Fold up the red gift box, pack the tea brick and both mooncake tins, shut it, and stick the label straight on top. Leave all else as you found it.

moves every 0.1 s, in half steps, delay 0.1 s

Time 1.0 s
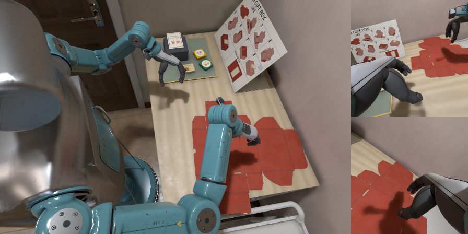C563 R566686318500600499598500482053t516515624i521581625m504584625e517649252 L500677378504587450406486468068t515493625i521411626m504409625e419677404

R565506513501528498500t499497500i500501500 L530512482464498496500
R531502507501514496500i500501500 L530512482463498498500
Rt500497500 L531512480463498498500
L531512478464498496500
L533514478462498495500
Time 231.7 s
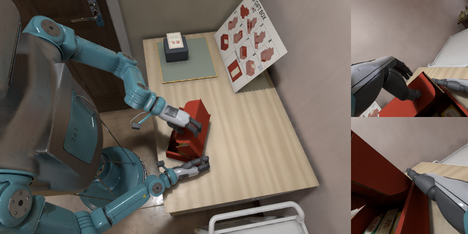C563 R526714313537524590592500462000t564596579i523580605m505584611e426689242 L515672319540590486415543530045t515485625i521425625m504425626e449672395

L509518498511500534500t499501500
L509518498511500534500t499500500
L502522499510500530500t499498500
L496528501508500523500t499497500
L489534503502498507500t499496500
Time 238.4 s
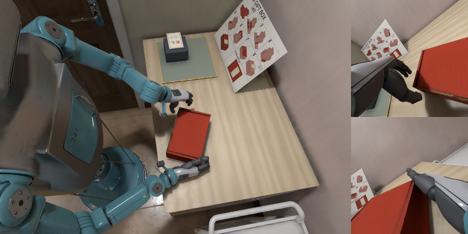C563 R526714313537524590592500462000t564596579i523581605m505584611e426689242 L510702362506600504414507450061t515491625i521415625m504415626e438679399

L512530487500492500500
L515512490501500498500
R498500499 L515504498501506498500
R494500500498498501500 L519500506500512500500
R490500499495498503500 L528498510500518500500t500498500e512484524
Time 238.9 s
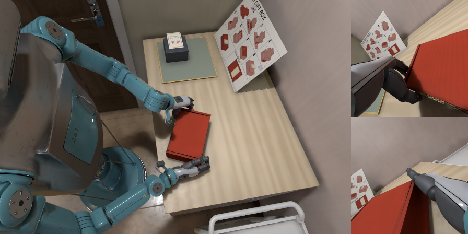C563 R526714313537524590592500462000t564596579i523581605m505584611e426689242 L512710361506600504417507445062t515492625i521415625m504415626e438680396

R490498499493496502500e516488465 L535498514500524500500
R487498500491496502500 L541500516500528500500t501496500
R485498502491496504500 L547500516500532500500t501496500
R480498503491494504500i500499500 L552498515500536500500t501495499
R479498506491494504500 L554500514498538499500
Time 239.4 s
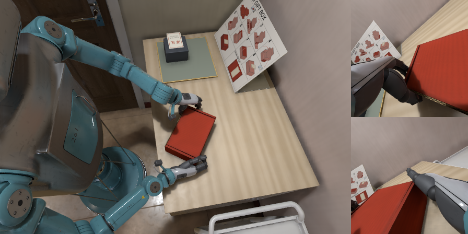C563 R522714313534531589593500464000t564596579i523581605m505584611e429687234 L521710364506600503407507465063t514493625i521415625m504415626e441676402

R479500508489494503500 L557500512498538499500t501496500
R480498513489494503500 L555498510501538498500
R479498515489494503500 L555498506501540498500t501496500
R478498517491494504500 L553500503500540500500
R480500519491494504500 L550500500498536499500
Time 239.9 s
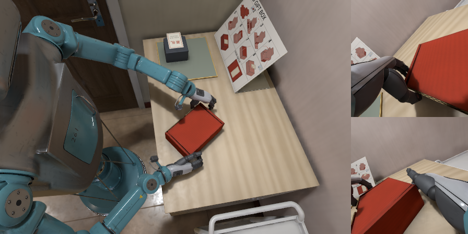C563 R517714316528540587595500469000t564596579i523581605m505584611e433683228 L536710366507600501400507499061t515491624i521415625m504415626e447669406

R482500520491494504500i500499500 L544500498498532499500t501497500
R484498520491494504500 L540500497500530500500t501498500
R486498519493496502500 L535498496500526500500
R491500516494496500500 L528498496500522500500
R492500512496498501500e515494500 L520500497501516498500t501499501
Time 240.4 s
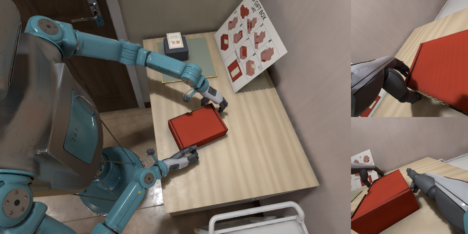C563 R512714320523548585596500473000t564596579i523581605m505584611e437682227 L547710365506600498404507528059t515490624i521415625m504415626e456662404

R495500509498498501500e513494500 L513500498501510498500
hold
R499500502
Lt500498500
hold
hold
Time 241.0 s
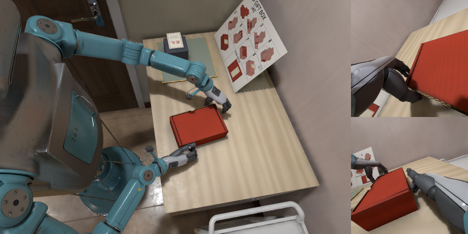C563 R511714322522550584597500475000t564596579i523580605m505584611e439681227 L550710365507600498407507536060t516491625i521415625m504415626e458659403

R502492486 L503494511
R502482473 L506486523t500499499
R500458471498500499500 L506466523t499500500
R497436482 L503452511t499502500
R497422489492494498500e537460465 L500442506
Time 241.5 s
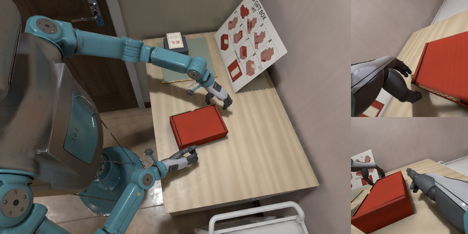C563 R511708318522550584597500475000t564596579i523580605m505584611e439678223 L551705368507600498407507536059t515489624i521415625m504415626e458658404

R500424494487488496500e551450467 L497442510
R507444498479484494500e555448476 L489448518499494496500e490486535
R510470503473480492500e553452489 L480456527500488492500
R511482505469478491500 L468468537501484488500
R513484506469478491500 L465474542500482485500
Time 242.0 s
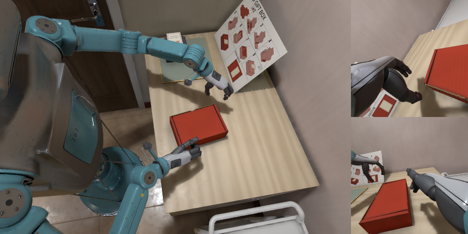C563 R511694317514563577599492488000t564596579i523580605m505584611e451667216 L548692373511599499405511530060t515491625i521415625m504415626e457654412

R513484506469478491500 L462478543501482484500
R513486506471478492500 L464478544503482484500
R513486506471478494500 L465478542502480486500
R512484508469478493500 L465478542502480486500
R510484507469478491500 L462478543502482486500
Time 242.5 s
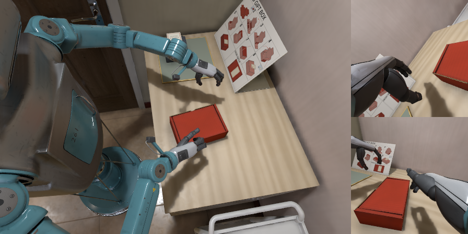C563 R515691318506581559598485511000t564596579i523580605m505584611e463656217 L539685384525597503404525514060t515491625i521415625m504415626e444658423

R510484507471478492500 L462480543503482484500
R510484507471480492500e538452519 L465478542501480484500
R512484508469480491500 L468480539500482485500
R512486508469478491500 L478488525500490492500
R510486509471478492500 L491496510
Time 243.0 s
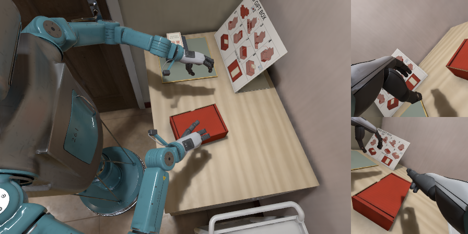C563 R517687319504593536593484534000t564596579i523580605m505584611e473644221 L531680395537592509407537499060t515491625i521415625m504415626e432659431

R510486507471478492500
R510486507469478491500
R510486509469478491500
R508488509473480492500
R505492506483488495500
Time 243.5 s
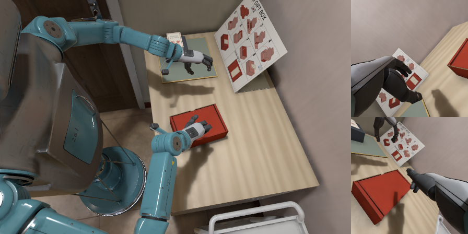C563 R520684320506599510583489555000t564596579i523580605m505584611e480634229 L531680396537592509407538499060t515491625i521415625m504415626e431659432

hold
R501500498
hold
hold
Rt502497502i500501502
Rt512478514i499506511m500503503
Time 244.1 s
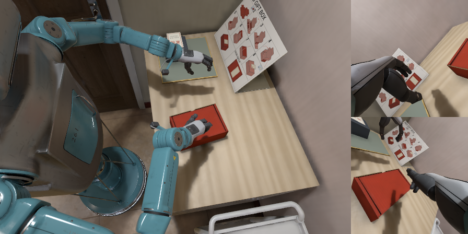C563 R521684320507600505581491558000t564596579i523580605m505584611e481631231 L531680396537592509407538499060t515491625i521415625m504415626e431659432

Rt506447533i499516518m500509508
Rt479420542i499527514m499515511
Rt444413530i499520507m499515509
Rt450440514i499508502
Rt465469500m500506503
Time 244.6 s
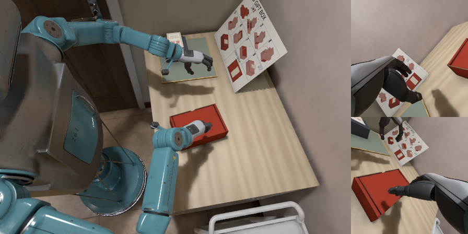C563 R520684320507600505581491558067t553521624i522607623m504599622e481631231 L531680396537592509407538499060t515491625i521415625m504415626e431659432

Rt487487497m500504502
Rt492494498m500503501
Rt496497499
hold
hold
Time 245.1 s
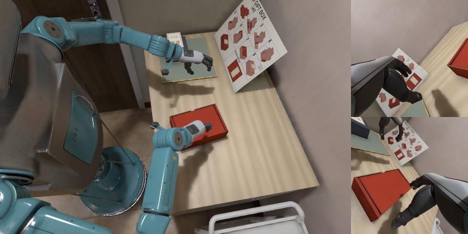C563 R520684320507600505581491558096t516488623i521606624m504606625e481631231 L531680396537592509407538499060t515491625i521415625m504415626e431659432

L502500501
L507498504497498495500
L514494508493498490500
L520490516489500482500e483518493
L526486526484498475500e476528489
L526486539482496470500e469534485
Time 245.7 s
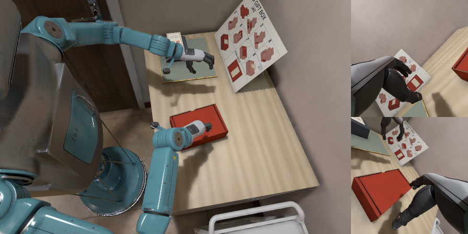C563 R521683320507600505581491558096t516488623i521606624m504606625e481631231 L534678397544590505410544496060t515491625i521415625m504415626e429661431

L524484555483494466500e463536485
L514488575484494462500e455538483
L498494591487492461500e445538480
L481500609491490460500e440538478
L459506619497488462500e434538477
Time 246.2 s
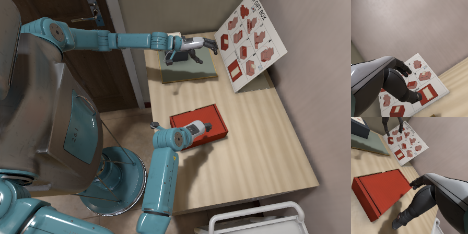C563 R521683320507600506581491558096t516488623i521606624m504606625e481631231 L539674413569573495428567484060t515491625i521415625m504415626e419669428

L436516625502486463500e428534475
L415522625506486466500
L396530620510488472500
L382532611515488477500
L376532597518490482500e428512475
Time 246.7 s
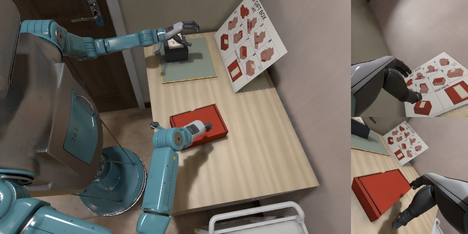C563 R520683320507600506581491558096t516488623i521606624m504606625e481631231 L522678445588548504454586479060t515491625i521415625m504415626e400676423

L375530580518494487500e434506475
L381526563517496492500e442502479
L394520548514496494500e449498483
L413516535513498498500e458496486
L435510523511498499500
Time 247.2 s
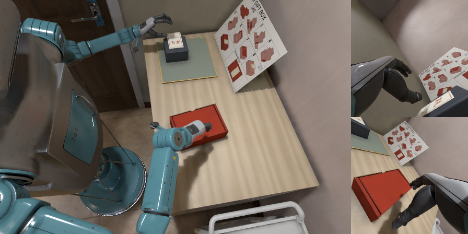C563 R520684320507600506581491558096t516488623i521606624m504606625e481632231 L491684466592537515464593490060t515491625i521415625m504415626e382677418

L461506513
L484502506
hold
hold
hold
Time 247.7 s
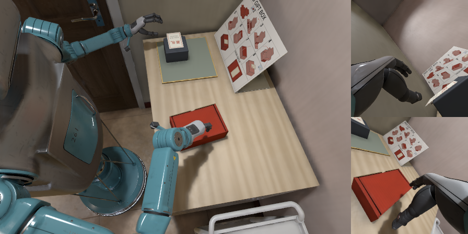C563 R521684320507600505581491558096t516488623i521606624m504606625e481631231 L482686470592536518465593494060t515491625i521415625m504415626e378677416

hold
hold
L502500499
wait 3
Rt500504501i500491501m500495500 L501514502t500497500i500505500m500505500
Rt500510501i500486501m500490500 L504526507t500491500i500510500m500510500
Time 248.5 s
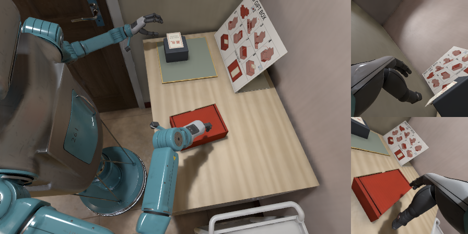C563 R520684320507600505581491558096t516488623i521606624m504606625e481631231 L482686470592536518465593494060t515491625i521415625m504415626e378677416

Rt499511501i500485501m500488500 L507534510502500501500t500489500i500512500m500512500
Rt499513500i500488500m500488500 L507532510t500490500i500505500m500506500
Rt499512500i500488500m500488500 L507532510t500497500i500504500m500504500
Rt500512500i500488500m500488500 L509532511500502500500t500501500i500501500
Rt500513500i500489500m500488500 L516528509t500497499i500505499m500503499
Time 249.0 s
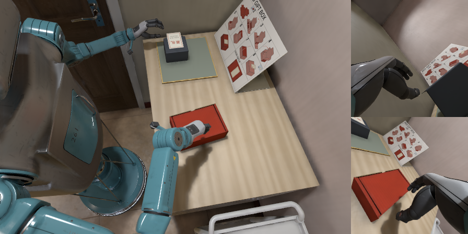C563 R520683320507600505581491558066t515506624i521584625m504588625e481631231 L484694472592535518465594495038t515480625i521427625m504427626e384678417

Rt500511500i500495500m500488500 L521522508500500500500t500498500i500501500m500501500
Rt500504500i500496500m500495500 L515512504t500496500i500502500m500501500
Rt500503500m500495500 Lt500499500i500499500m500499500
Rt500499500i500499500m500499500 Li500499500
Rt501504499i500497499m500497499 Lt500501500
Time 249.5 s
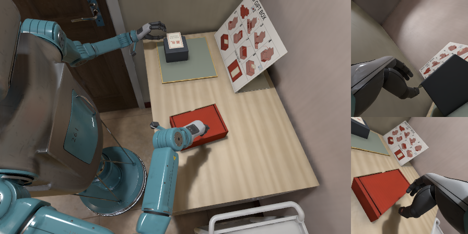C563 R521684320507600505581491558044t515516624i521575625m504576625e481631231 L487698474592535518465594495034t515477625i521429625m504428625e390679418

Rt500501500i500499500m500499500
Rt500503500i500498500m500499500
Rt500507500i500496500m500497500
Rt500501500i500501500m500501500 L498500499
Rm500501500
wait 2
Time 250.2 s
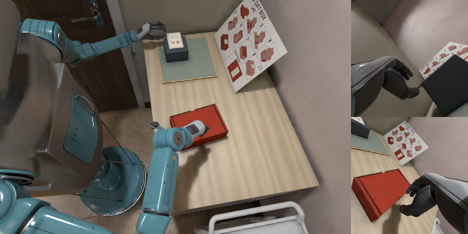C563 R520684320507600505581491558038t515521624i521573625m504574625e481631231 L487698473592535518465594495035t515478625i521428625m504428625e390679418

hold
Lt499506500i501506501m500506501
Li501510498m500511497
Li501511498m500511496
Li500512497m500511496
Li499509498m500509497
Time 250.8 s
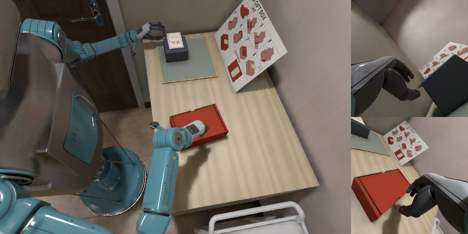C563 R520684320507600505581491558040t515519624i521574625m504575625e481631231 L487698473592535518465594495030t514484625i522438624m504438622e390679418

Li499509497m500509497
Li499509497m500509497
Li499509497m501508497
Li499508497m501507497
hold
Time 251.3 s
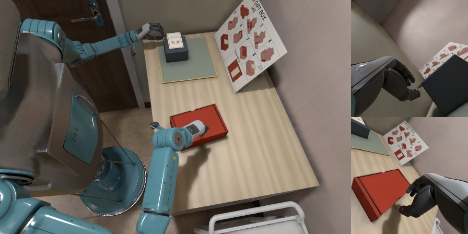C563 R520684320507600505581491558040t515519624i521574625m504575625e481631231 L487698473592535518465594495017t514484625i520453620m505452618e390679418

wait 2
Li500501500
L508500502
L522500504
L532500505
L536502506498498499500
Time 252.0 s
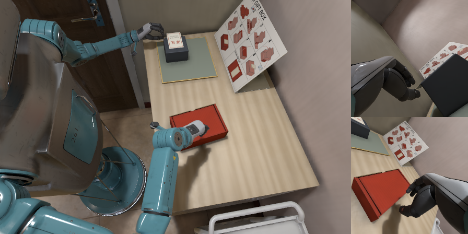C563 R520683320507600505581491558040t515519624i521574625m504575625e481631231 L489698474592535518465594495013t514484625i520457618m505455616e392679419

L534504506
L532506505
L526506505
hold
hold
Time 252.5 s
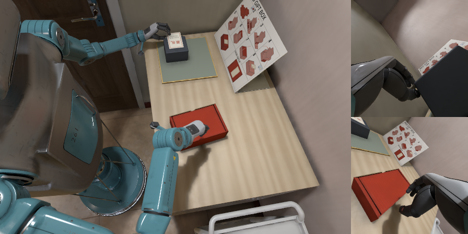C563 R521684320507600505581491558040t515519624i521574625m504575625e481631231 L497699475592535518466594494013t514484625i520457618m505455616e400678420

hold
L500500500
Lt501488501
Lt500493502
Lt500492501
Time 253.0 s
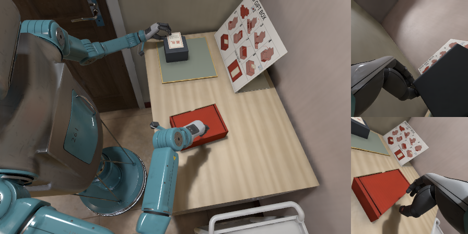C563 R521684320507600505581491558040t515519624i521574625m504575625e481631231 L497699475592535518465594494008t515479625i520457618m505455616e401678420

Lt501489500
Lt502486499
Lt502486499
Lt502485497
R500500500 Lt502482495i501501499
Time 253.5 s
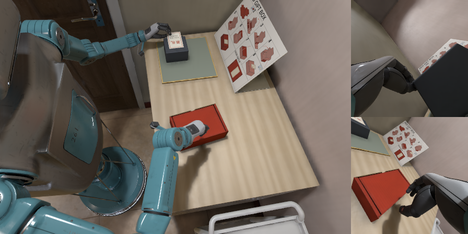C563 R520684320507600505581491558040t515519624i521574625m504575625e481631231 L497699475592535518465594494000t515467626i520456619m505455617e401678420

Lt503478493i500502498m500502499
Lt503478493i500504497m500503498
Lt502478492i499506496m500505497
L502500499i499509495m500507496
Lt502478491m500508494
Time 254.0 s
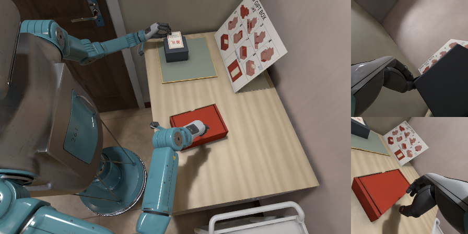C563 R520683320507600505581491558040t515519624i521574625m504575625e481631231 L497699475592535518466594494000t516463625i521454619m506453617e401678420

hold
L502494499
L502482499
L501474498
L501470498
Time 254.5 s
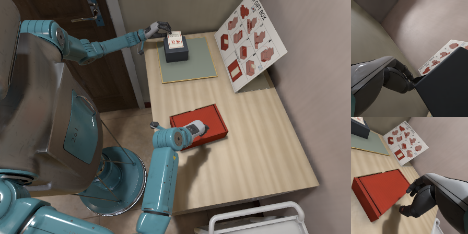C563 R520683320507600505581491558040t515519624i521574625m504575625e481631231 L497697475592535518465594494000t516464625i521455618m504454616e400678420

L501468496t499495499i499507496m501502500
L500460494t499492498m501503500
L501452490t499490497m500504499
L501446488t499485495m500504498
L501456488t500482494m500504497
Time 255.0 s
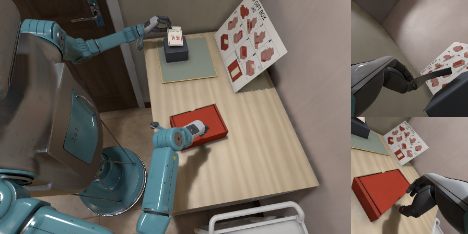C563 R520684320507600505581491558040t515519624i521574625m504575625e481631231 L498686473592535518465594494000t515465626i520455618m504455617e394677421

Lt501479492m501504496
L501494498
hold
Lt499495499m501501499
Lt499493498m501502499
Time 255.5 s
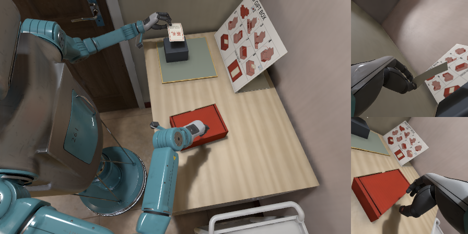C563 R520684320507600505581491558040t515519624i521574625m504575625e481631231 L498682472592535518465594494000t515464625i520455618m504455616e391677421

Lt499489497e495492509
Lt500485495m501503498e490482520
Lt501481494m500504497e486476525
Lt501480493i500507496m500505497e488476528
Le490474526
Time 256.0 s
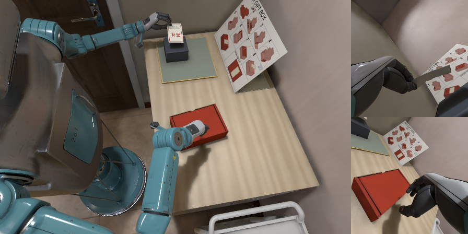C563 R520683320507600505581491558040t515519624i521574625m504575625e481631231 L498682472592535518466594494000t515465625i520456618m507454617e389674425

Le492472527
Le494470527
Le494470527
Le496470528
Le498468529
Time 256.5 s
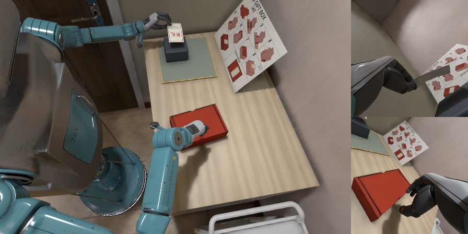C563 R520684320507600505581491558040t515519624i521574625m504575625e481631231 L498682472592535518465594494000t514465625i519456618m505455617e387666431

Le502464530
Le504462528
Le507462527
Le511460528
Le514458529
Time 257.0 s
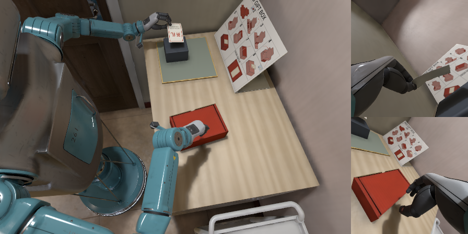C563 R520683320507600505581491558040t515519624i521574625m504575625e481631231 L498682472592535518465594494000t514465625i519456618m505455617e387657439

Le517458528
L502500501499502502500e520460525
L502500499e523460521
L500500500500500500500e525462520
Le524466517
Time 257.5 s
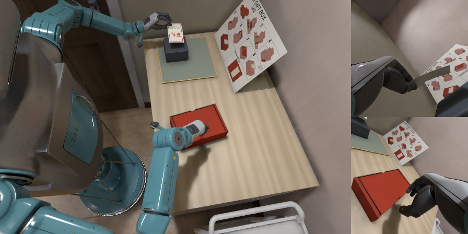C563 R521683320507600505581491558040t515519624i521574625m504575625e481631231 L498682472592536517465593494000t514465625i519456618m505455617e392646445

Le525470516
Le524472511
Le522476509
L503500484501500498500
L505502462502498494500
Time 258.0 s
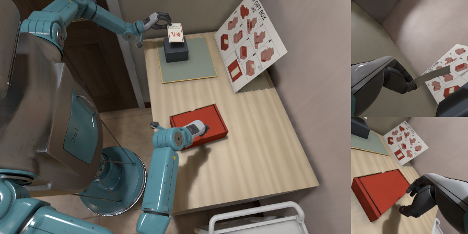C563 R520683320507600505581491558040t515519624i521574625m504575625e481631231 L498682472592535518465594494000t514465625i519456618m505455617e398639449

L510502438503498490500
L512500422506498487500
L515500413506498485500e504538487
L516500411505496483500e505544483
L516500411504496485500
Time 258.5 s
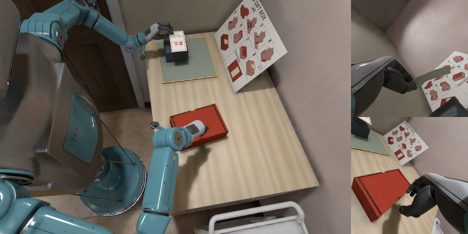C563 R520683320507600505581491558040t515519624i521574625m504575625e481631231 L501682454595525521475597497000t514465625i519456618m505455617e398644447

L514500410504498485500
L514498410506498487500
L516500411505498491500
L516502411504498495500
L515502413503498497500
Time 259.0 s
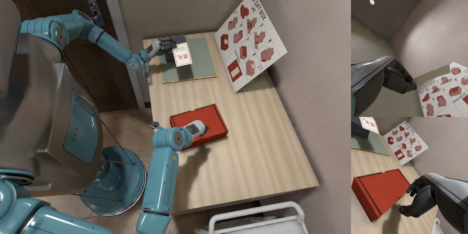C563 R520683320507600505581491558040t515519624i521574625m504575625e481631231 L504681431596513525486599501000t514465625i519456618m505455617e399657440

L513502412502498499500
L516502411502496501500e516542465
L516502411502496501500
L516502411502498499500
L513502412502498501500
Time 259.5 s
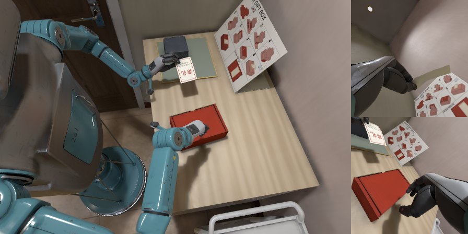C563 R521684320507600505581491558040t515519624i521574625m504575625e481631231 L508682408595512529487599502000t514465625i519456618m505455617e403669431

L515502413502498501500
L516500411501498502500
L516500411502498507500e521534448
L516500411501496511500e521530448
L515500413501496511500
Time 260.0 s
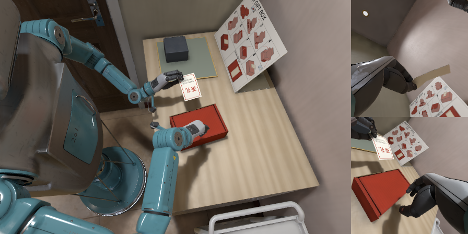C563 R520683320507600505581491558040t515519624i521574625m504575625e481631231 L511682385594514532484599504000t514465625i519456618m505455617e407680417

L516500411501498511500
L516500411500498513500
L515508413500498513500
L514516417500498513500e522520431
L513524429499498510500e521514442
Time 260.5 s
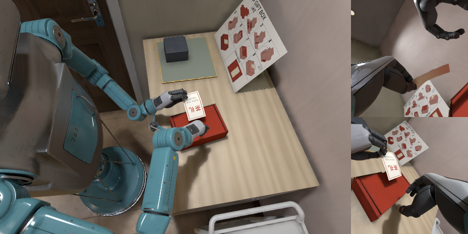C563 R520684320507600505581491558040t515519624i521574625m504575625e481631231 L515683362591523535474596504000t514465625i519456618m505455617e412688399

L510528445499498510500e516508453
L505528460500500508500e514502467
L505524470500500506500e514500479
L503516482e510500486
L503508490499500502500e504502493
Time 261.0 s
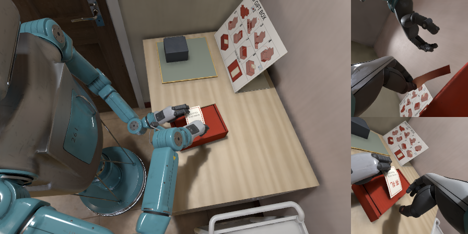C563 R520684320507600505581491558040t515519624i521574625m504575625e481631231 L517690350588530536467594503000t514465625i519456618m505455617e417690388

L501502498499500502500e501500498
hold
hold
L500506500494500498500
L500510500488500497500
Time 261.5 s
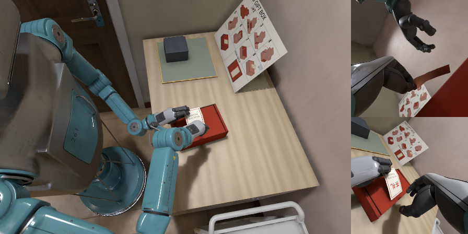C563 R520683320507600505581491558040t515519624i521574625m504575625e481631231 L517691349588531536466594503000t514465625i519456618m505455617e417690387

L500516500488498497500
L500518500490498497500
L500522500
L500520500
L500514500
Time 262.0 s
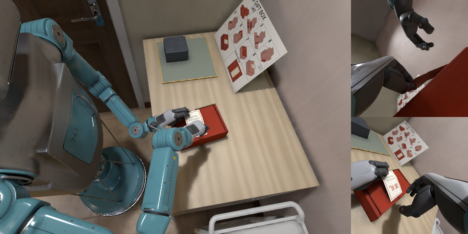C563 R520684320507600505581491558040t515519624i521574625m504575625e481631231 L517695349589531534468595495000t514465625i519456618m505455617e417690385

hold
hold
hold
R514518523496506507500
R527538543492512512500
